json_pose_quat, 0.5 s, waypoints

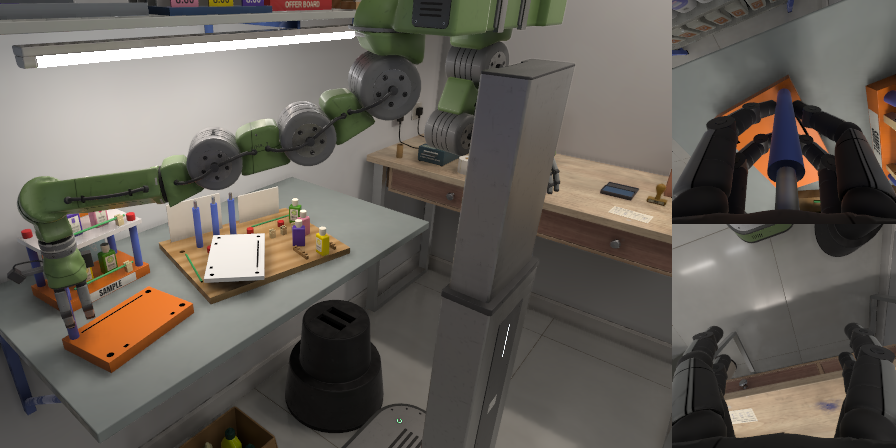R 8 -594 125, 0 0 -100, 97 -24 0, 126, tips 18 -74 147, 18 74 147, -18 74 147, -18 -74 147. L 462 658 73, -1 -4 -100, 94 -33 1, 12, tips 19 14 146, 18 -14 146, -18 -6 143, -18 5 143. Base. Camera -437 958 677, 57 -70 -44, -77 -64 2
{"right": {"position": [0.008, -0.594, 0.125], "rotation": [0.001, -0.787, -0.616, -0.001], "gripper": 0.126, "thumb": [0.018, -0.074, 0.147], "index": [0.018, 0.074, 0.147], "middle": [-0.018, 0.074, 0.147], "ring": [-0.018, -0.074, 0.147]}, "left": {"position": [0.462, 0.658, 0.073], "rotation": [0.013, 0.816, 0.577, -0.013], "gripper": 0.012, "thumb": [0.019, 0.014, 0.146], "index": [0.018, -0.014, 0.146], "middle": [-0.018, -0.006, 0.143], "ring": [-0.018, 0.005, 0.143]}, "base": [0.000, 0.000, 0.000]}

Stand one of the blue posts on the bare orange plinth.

{"right": {"position": [0.010, -0.591, 0.127], "rotation": [0.000, -0.787, -0.616, 0.000]}, "left": {"position": [0.462, 0.657, 0.074], "rotation": [0.021, 0.815, 0.578, -0.033], "gripper": 0.019, "thumb": [0.019, 0.018, 0.147], "index": [0.018, -0.018, 0.147], "middle": [-0.018, -0.010, 0.144], "ring": [-0.018, 0.008, 0.144]}}
